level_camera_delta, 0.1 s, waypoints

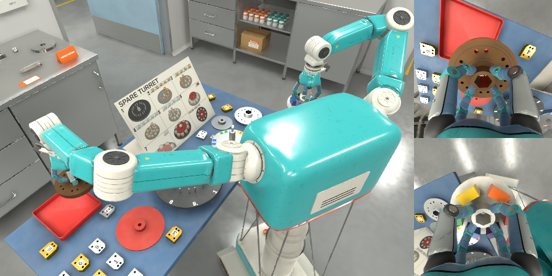R 380 707 941, 0 100 -1, -18 0 -98, 34, tips 0 -23 122, 24 0 122, 0 24 122, -23 0 122. L -449 747 589, 0 100 0, -47 0 88, 34, tips 0 25 122, 25 0 122, 0 -23 123, -23 0 123. Base. Camera 908, -1 70 71, 100 2 0

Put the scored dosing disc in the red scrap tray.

R501498500500500500486t500525486i462502472m502462473r536502475 L442514471500499501486t500472483i463500474m500538472r538500472 B500500500
